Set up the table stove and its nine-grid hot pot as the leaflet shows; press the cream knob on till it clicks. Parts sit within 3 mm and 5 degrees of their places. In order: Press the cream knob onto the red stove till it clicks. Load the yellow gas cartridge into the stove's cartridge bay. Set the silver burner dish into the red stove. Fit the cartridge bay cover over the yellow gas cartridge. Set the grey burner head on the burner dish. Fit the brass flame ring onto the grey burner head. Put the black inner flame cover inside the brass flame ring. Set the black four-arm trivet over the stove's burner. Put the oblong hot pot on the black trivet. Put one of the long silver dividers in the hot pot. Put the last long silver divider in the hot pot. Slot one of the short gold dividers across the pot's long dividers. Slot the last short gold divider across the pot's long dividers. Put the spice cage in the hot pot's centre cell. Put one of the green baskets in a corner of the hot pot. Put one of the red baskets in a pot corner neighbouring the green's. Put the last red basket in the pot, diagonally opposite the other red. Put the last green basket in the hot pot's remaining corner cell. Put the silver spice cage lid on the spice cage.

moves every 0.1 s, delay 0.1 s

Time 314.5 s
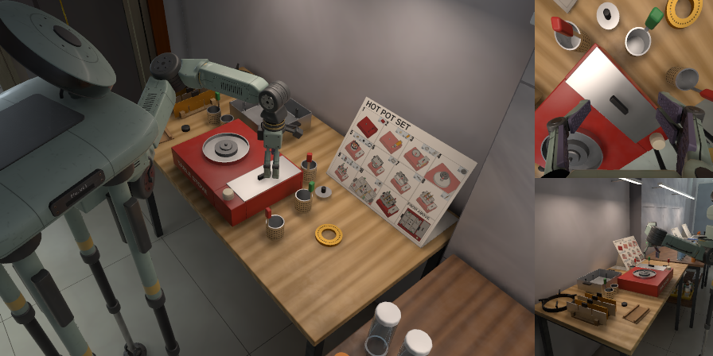C543 R509731513499600501490501400100e431677557

R552501451500499499500
R552501451500499499500
R551505453500499499500
R548512456500499499500
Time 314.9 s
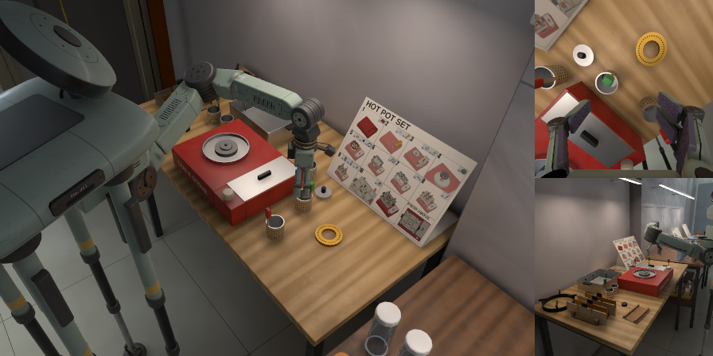C543 R531731492499600500492500400100e457677544

R539526464500499499500
R530539472
R520553483
R511559492
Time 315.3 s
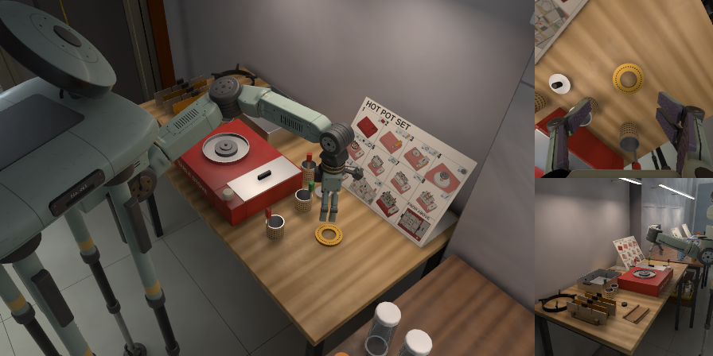C543 R547741477499600500493500400100e475682530

R504551498
R500538500
R500521501
R500509502
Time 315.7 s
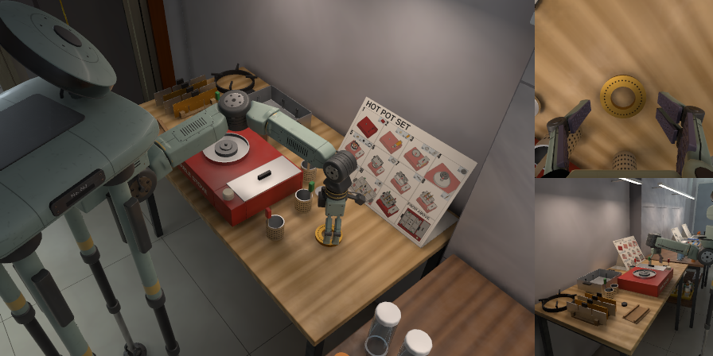C543 R550761474499600500493500400100e479692529

R500502501
hold
hold
hold
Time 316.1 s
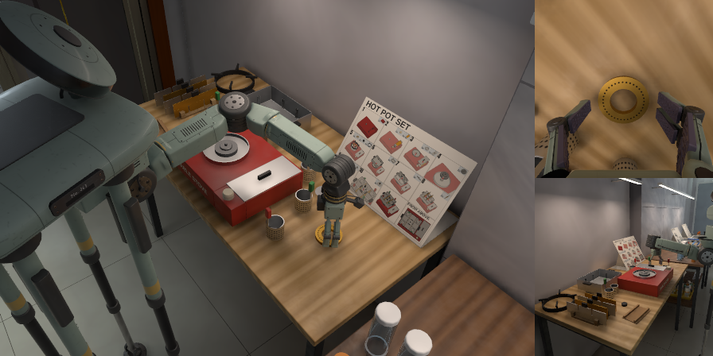C543 R550763474500600500493500400100e479693530

R500504500500499500500
R500508501
R500510501500499500500
R500509500
R499506500
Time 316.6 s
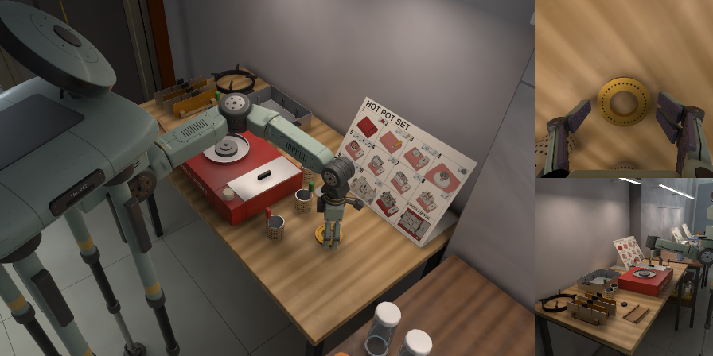C543 R550766475500600500494500400100e479694530

hold
hold
R500499500500500500471
hold
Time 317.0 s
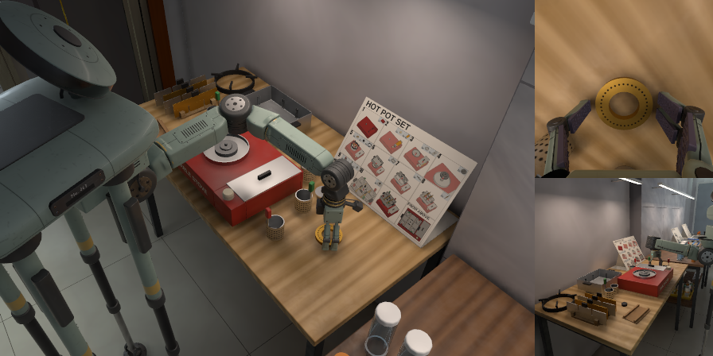C543 R550767475500600500494500400100e479695530

hold
hold
hold
hold
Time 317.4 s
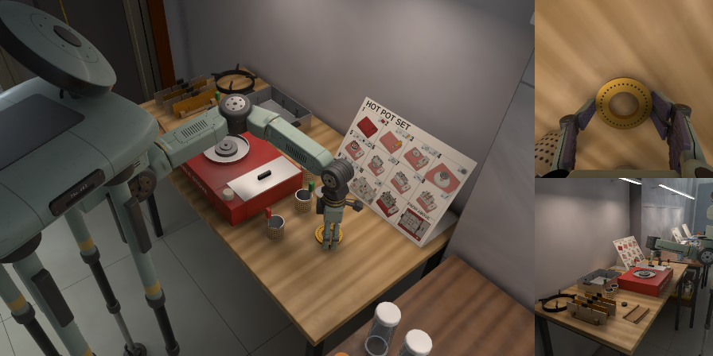C543 R550767475500600500494500400083e479695530

hold
hold
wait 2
R500487500
R500472500
